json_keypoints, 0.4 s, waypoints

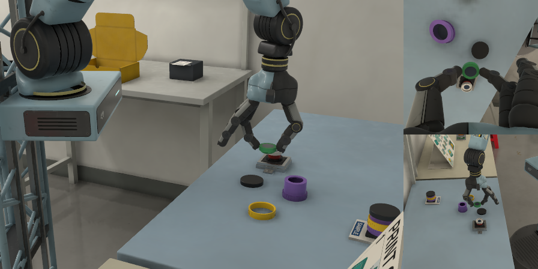R 557 2 98, -3 1 -100, -97 24 3, 38, tips 0 -32 176, 30 105 171, 0 29 178, -30 105 170. Camera 402 -1129 507, 0 94 -33, 100 1 1
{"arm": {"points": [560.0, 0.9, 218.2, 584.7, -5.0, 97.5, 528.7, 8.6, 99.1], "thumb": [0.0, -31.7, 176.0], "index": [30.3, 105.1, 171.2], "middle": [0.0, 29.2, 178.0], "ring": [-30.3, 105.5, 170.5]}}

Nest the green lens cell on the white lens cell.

{"arm": {"points": [585.0, 79.4, 209.8, 603.3, 76.5, 89.3, 561.4, 84.2, 90.3], "thumb": [0.0, -27.9, 175.2], "index": [30.3, 105.0, 171.3], "middle": [0.0, 23.9, 176.4], "ring": [-30.3, 105.1, 170.7]}}
